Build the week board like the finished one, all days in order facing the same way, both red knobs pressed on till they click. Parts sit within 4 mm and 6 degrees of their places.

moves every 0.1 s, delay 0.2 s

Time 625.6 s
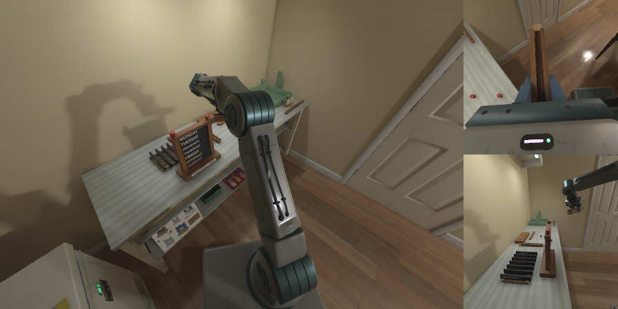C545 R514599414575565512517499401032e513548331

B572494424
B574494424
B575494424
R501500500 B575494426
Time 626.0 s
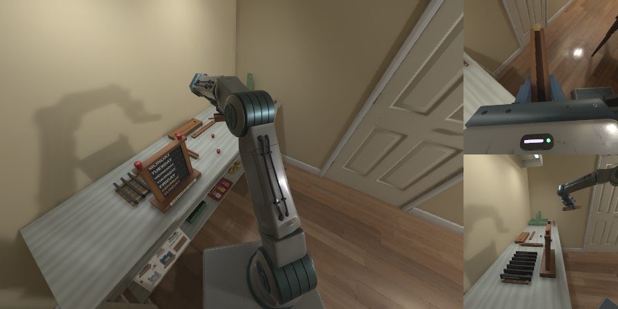C545 R514599414575566512517499401032e512548331

B573494428
B570494431
B566495436
B561495442
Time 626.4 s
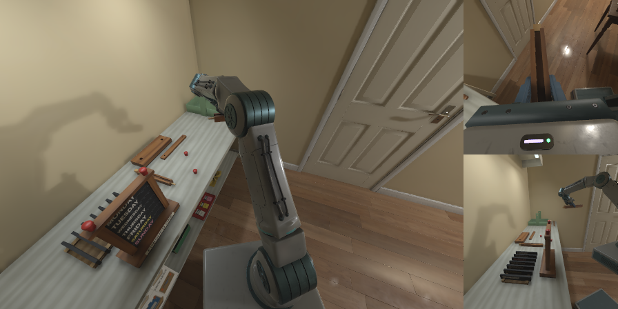C545 R514599414575565512517499401032e513548331

B556496448
R500499499 B549497454
B541497462
R499499498 B533498469
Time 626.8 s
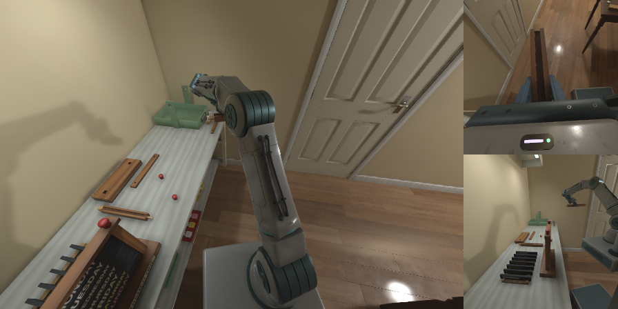C545 R514599414575566512517499401032e512548331

B525498477
R499499498 B516499488
R498499498 B507499495
R498498498 B502499503
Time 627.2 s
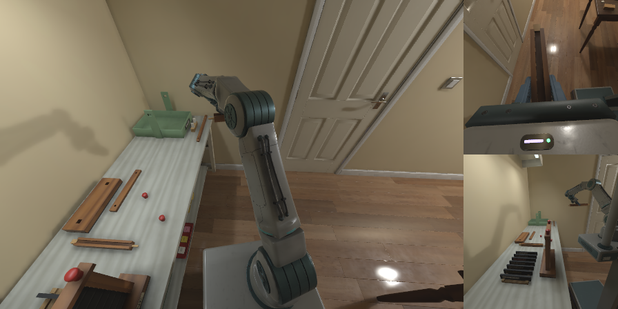C545 R514599414574566512517499401032e512548331

B503499509
B506499516
B510499525
B513499535
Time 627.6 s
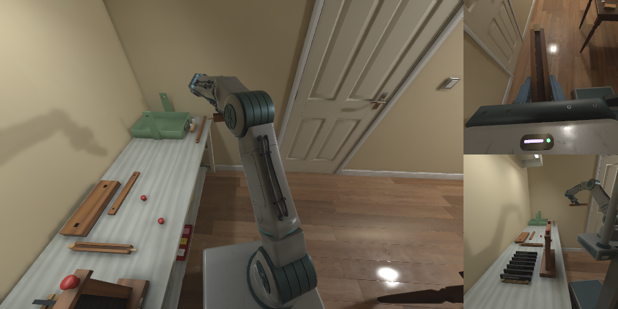C545 R513599414574566512517499401032e512548332

R499499499 B516499544
B518500553
R499500500 B521500562
B523501569
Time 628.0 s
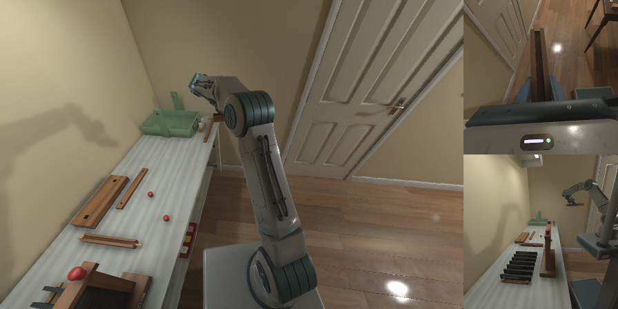C545 R513599414574566512517499401032e512548331

R499500500 B525501576
R499500500 B527502583
B529502587
R499499500500499500500 B531503592
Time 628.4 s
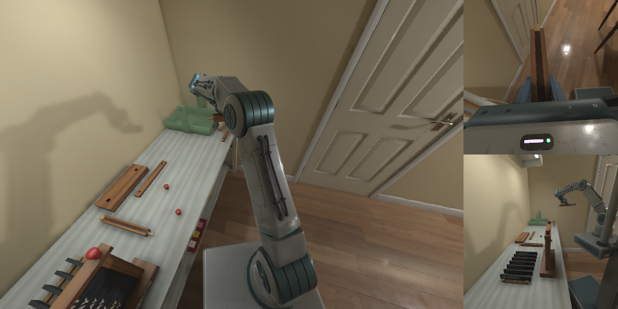C545 R513599414574566512517499401032e512548331

B532503595
R499499499 B533503598
B533504598
B534504599
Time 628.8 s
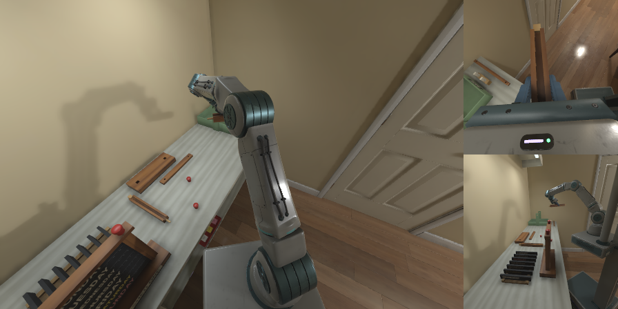C545 R513599414574566513517499402032e512548331

B535504598
B535504595
B534504594
B533504592
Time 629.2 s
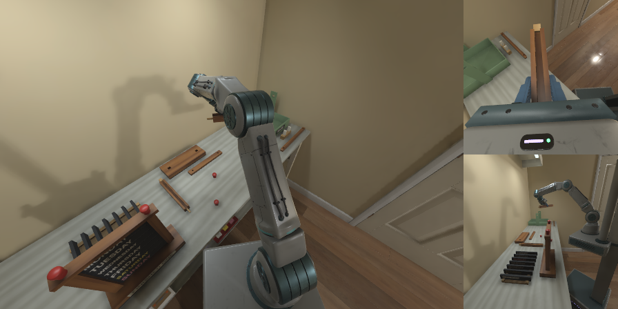C545 R513599414574566513518499402032e512548331

B532504588
B531504584
B530504579
B528504573
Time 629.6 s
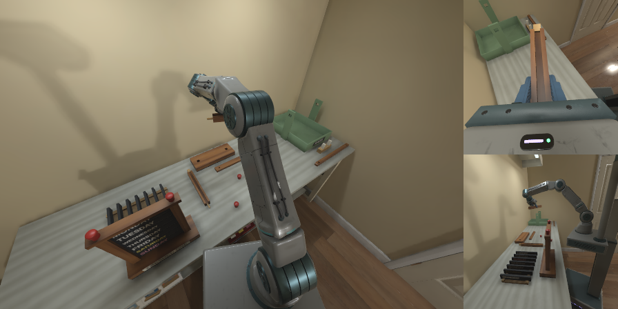C545 R513599414574566513518499402032e512548331

R501499500 B526503566
B524503559
B522503553
R501500500 B519503549
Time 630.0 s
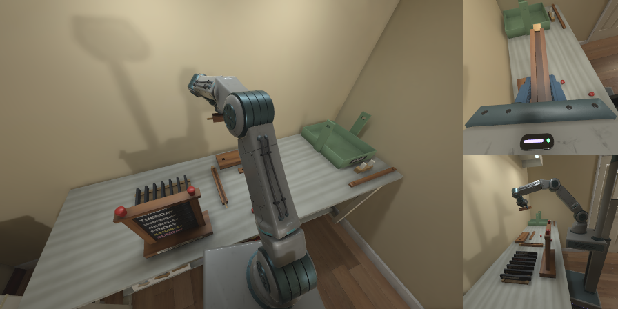C545 R513599414574566513518499402032e512548331

B516502541
B514502534
B511502527
R501499500 B508502522
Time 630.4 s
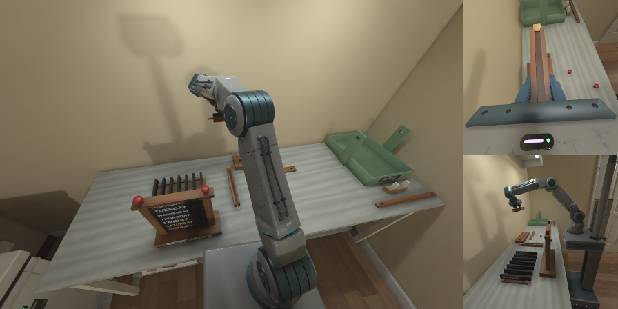C545 R513599414574566513518499402032e512547331

R501499499500501500500 B505502514
R502499499
hold
hold
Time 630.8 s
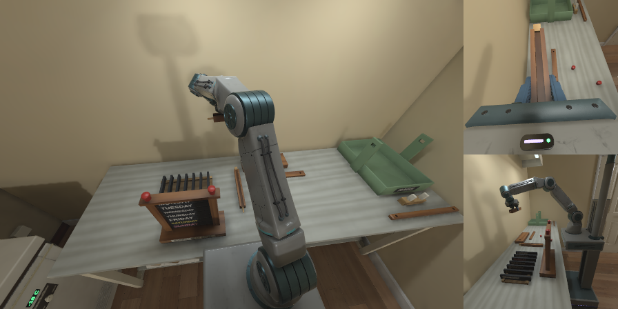C545 R513599414574566512517499401032e512548331

hold
hold
hold
hold
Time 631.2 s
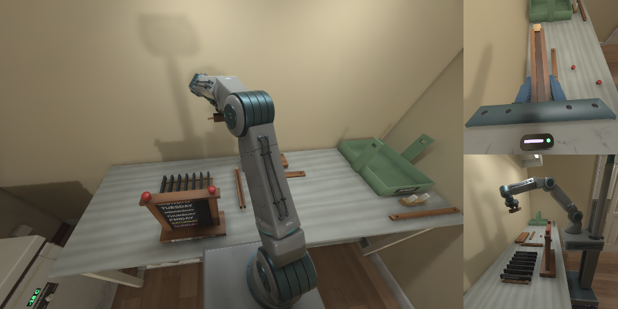C545 R513599414574566512517499401032e512548331

hold
hold
hold
hold
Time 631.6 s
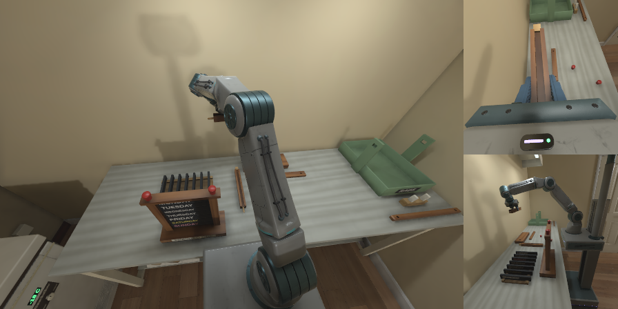C545 R513599414574566512517499401032e512548331

R502499498502502500500 B500500500
R505498496504504501500
R510497492508508502500
R514497490511511503500
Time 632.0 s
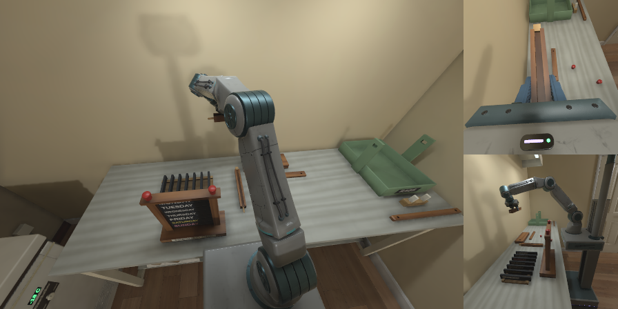C545 R514599413575566512515501401032e512547331

R517497489512513504500
R517497488513514504500
R518498489513514504500
R519499490513515503500
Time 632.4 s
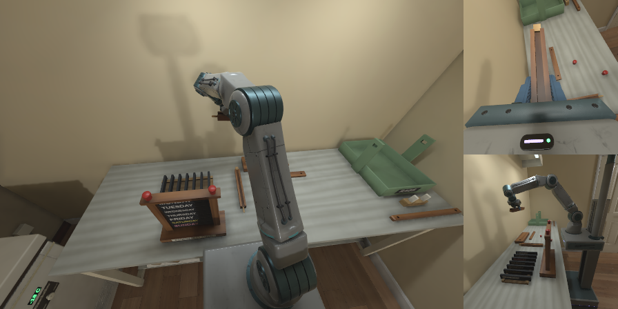C545 R520598409573568510499516401032e515543327

R519500491513515503500
R519502492513514503500
R520502493513514503500
R520503494513515503500
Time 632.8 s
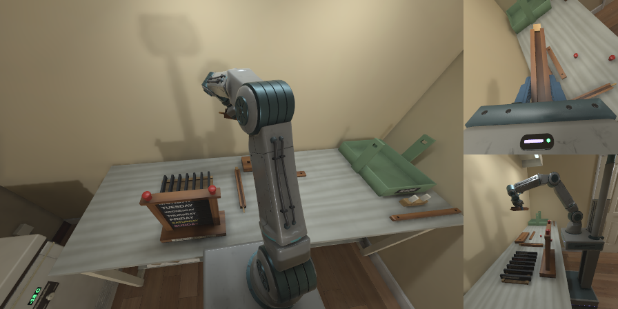C545 R527598405572569508478534408032e518539323

R520504496513515503500
R520505496513514503500
R520506497513514503500
R520506498513515503500
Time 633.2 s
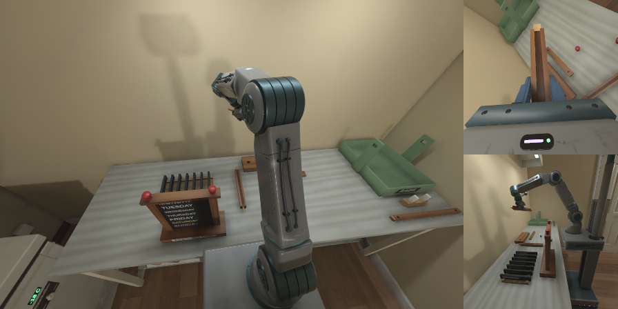C545 R535600403570571507458548423032e521537320

R519508500513515503500
R519509501513515502500
R519509501513515502500
R519510502513515502500
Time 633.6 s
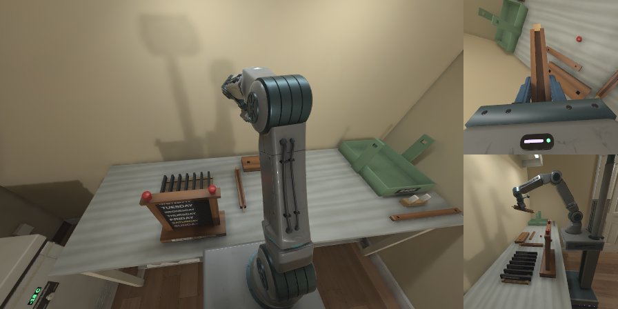C545 R543603403568573506442559444032e524535318

R518510503513515502500
R517511503513515502500
R517511504513514502500
R517511505513514502500
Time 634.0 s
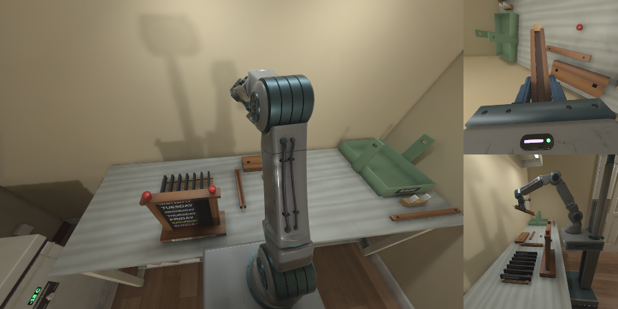C545 R551607404567574505430565469032e525536319

R517512506513515502500
R516513507513515502500
R516513507513515502500
R516512507513515501500
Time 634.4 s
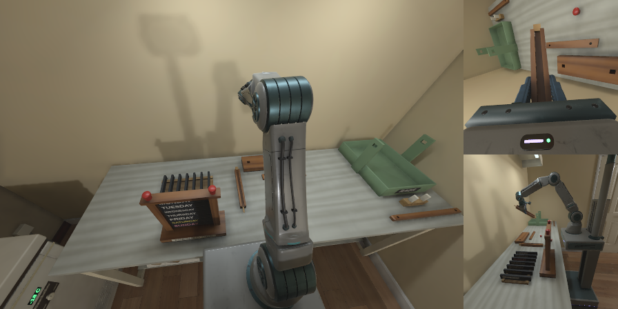C545 R558612406565575505425566497032e526537322

R515513508513515501500
R514514508513515501500
R514514509513515502500
R514513509513515502500
